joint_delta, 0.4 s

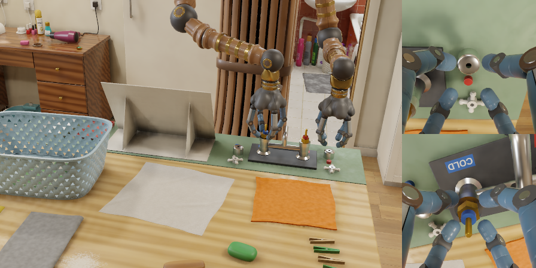R joints -1 42 -83 74 42 -83 40, 519 192 101, -1 0 -100, 82 57 0, 43, tips 0 -32 178, 31 0 179, 0 31 179, -31 0 179. L joints -50 -17 62 104 15 -96 -48, 445 433 79, 0 0 -100, -79 61 0, 53, tips 0 37 178, 36 0 178, 0 -36 179, -37 0 179. Torso joints 619. Base. Camera 2168 461 899, -85 -27 -44, -32 95 2

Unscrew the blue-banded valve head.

R492465554501450478753501t500500500i500500500m500500499r499500500 L500500500499499501500501t500501500i500500500m500499500r500500500 T501 B500500500
